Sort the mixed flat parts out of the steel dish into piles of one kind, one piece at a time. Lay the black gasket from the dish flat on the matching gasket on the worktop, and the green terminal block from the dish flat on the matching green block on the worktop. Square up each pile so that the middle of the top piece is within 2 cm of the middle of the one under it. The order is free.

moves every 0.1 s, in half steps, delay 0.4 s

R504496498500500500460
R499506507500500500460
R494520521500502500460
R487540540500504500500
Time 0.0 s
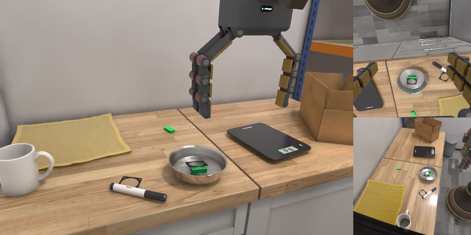C522 R528536349500600499405500470132e591396303

R480558559501506501500
R476570569501506501460
R477572571501504501460
R477570571501504501460
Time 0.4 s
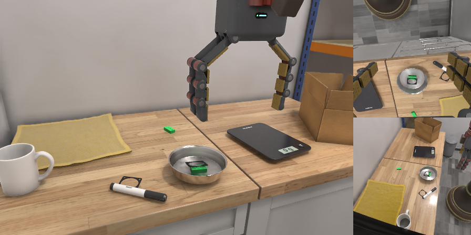C522 R526540354500600499404500471131e586399307

R477570571504506501460
R477570571504506501460
R475570573501504501460
R474564577501504501460
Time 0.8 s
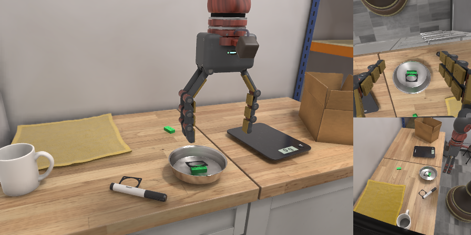C522 R521556369501600498403500475099e574410322

R474554580503506503460
R478536570504506501460
R483518553504504501464
R490506531
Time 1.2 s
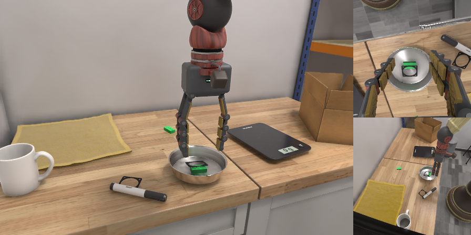C522 R515571385501600498402501478063e565424336

hold
R501496501501500501500
hold
hold
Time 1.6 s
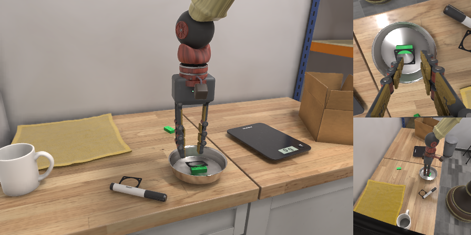C522 R510577397501600500402501482026e561432343

hold
hold
R503492497
hold
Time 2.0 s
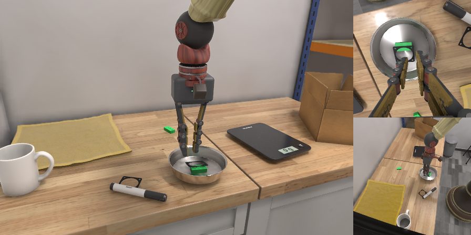C522 R510577397500600500402500482018e561433344

hold
R504496498
hold
R503502500
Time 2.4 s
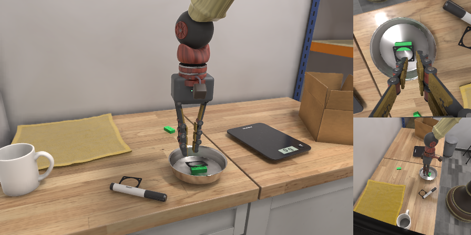C522 R510577397500600500402500482018e561432343

R501518499
R500536497
R499544499
R501540499
R504528498499500501500
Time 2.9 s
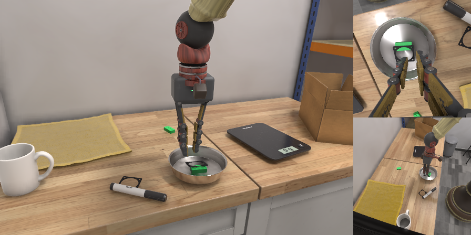C522 R510579397500600500402500482018e561433344

R504516498
hold
R501498499
R503498497500500500482
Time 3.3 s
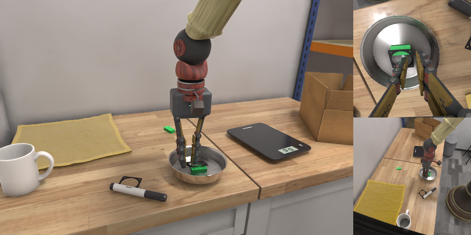C522 R510588397500600500402500482018e558439347

hold
hold
hold
hold
hold
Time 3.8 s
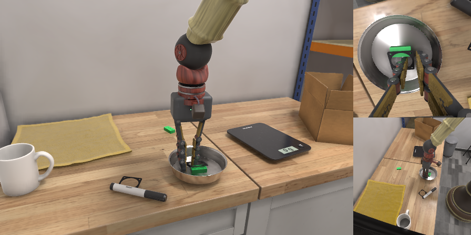C522 R510589398500600499402500482017e558440347

hold
hold
hold
hold
R501496499
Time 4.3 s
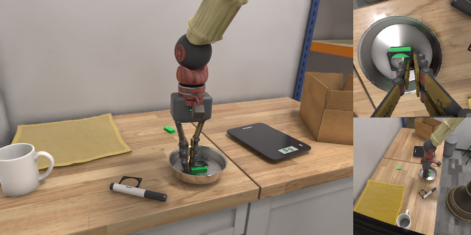C522 R510589397500600499402500482005e558440347

hold
hold
hold
R503480500
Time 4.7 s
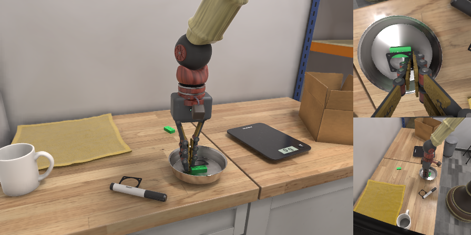C522 R510589397500600499402500482004e558440347

R501462499
R486438495501506501500
R467428488500512500500
R437442482500516500500
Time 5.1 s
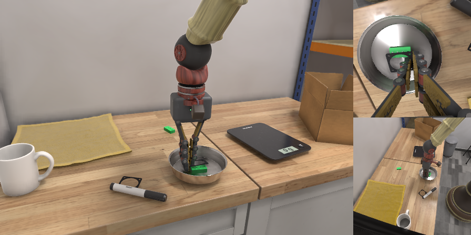C522 R510589397500600499402500482003e558439347

R412470477499520499500
R399492473500522500500
R397500475501522501500
R404506473501522501500
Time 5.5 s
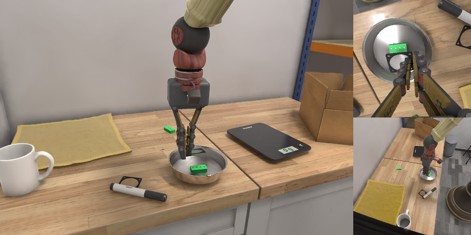C522 R505576396499600500401499487003e558433342

R413510476500522503500
R433514481500518503500
R454514487500514503500
R480506492
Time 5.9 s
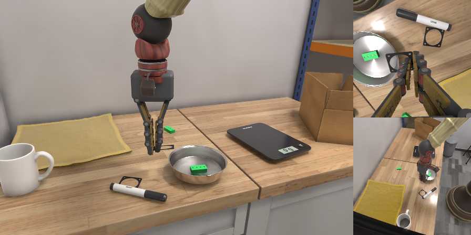C522 R483575391501600500400501503003e546441339

R497498497
hold
hold
hold
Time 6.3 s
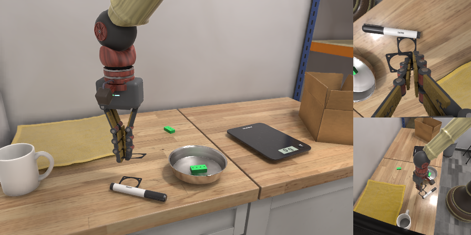C522 R470579387501600500401501515003e540448338

hold
R498518496500502500500
R497538492500504500500
R497548492
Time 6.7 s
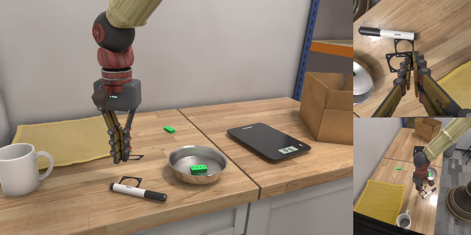C522 R470579387500600500401500515003e540447338

R497540494501502501500
R500530497501502501500
R504520496500502500512
R504506498
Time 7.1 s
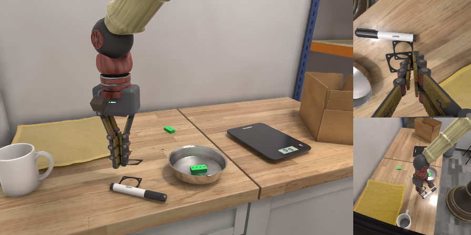C522 R469585386501600499401501517003e538452339

hold
hold
hold
hold
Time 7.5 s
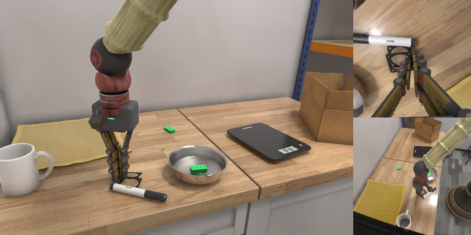C522 R468591386501600500402501518003e536456339

hold
hold
hold
R503496497
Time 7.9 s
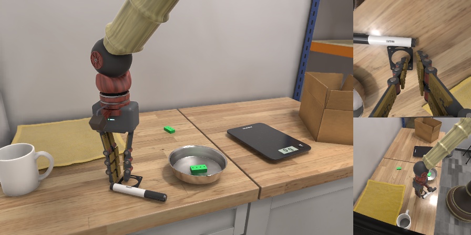C522 R468591386501600500402501518018e536456339

hold
hold
R504496498
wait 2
R503476497
R504454498501498501500
R513428501501494501500
R530420501500490500536
R557434507499486501500
R584460510499482501500
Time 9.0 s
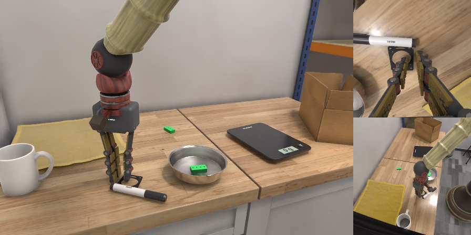C522 R469589386500600500402500518018e538452338

R599482511500480500500
R601490513500480500500
R602498511500480500500
R601500513500480500500
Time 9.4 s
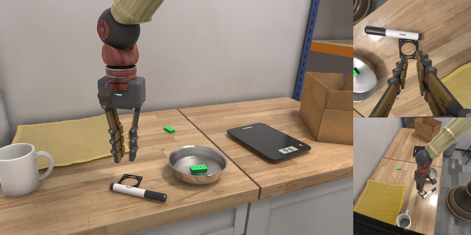C522 R477575387499600500401499510021e546439337

R598500513500480500500
R589502510500480500500
R571504506500482500500
R548502504500486500500
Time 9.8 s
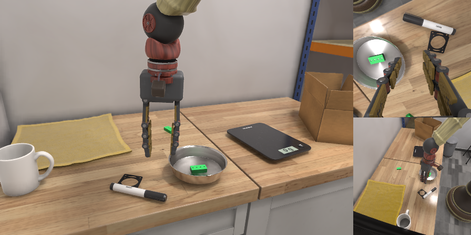C522 R498574390498600500400498495054e558431339

R526500502
hold
hold
hold
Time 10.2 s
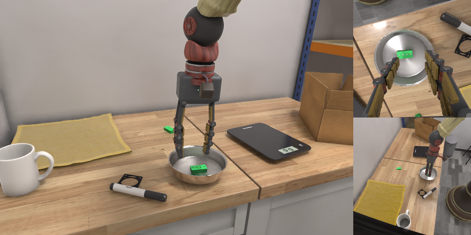C522 R515575392496600500402496481054e565428341

R503516500
R504536501
R503546500
R501540501501500499500
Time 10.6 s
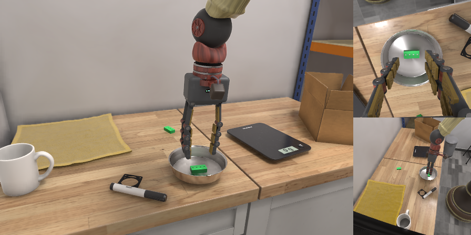C522 R516576393497600500402497479054e566428341

R501528499
R503516497
R503504497
hold
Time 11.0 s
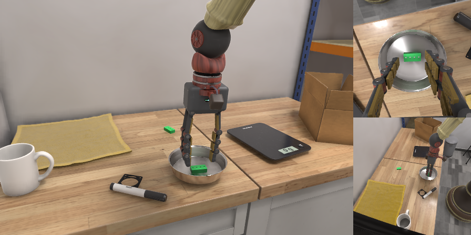C522 R516584393497600500402497480054e563434344

hold
R503498500500500500482
hold
hold
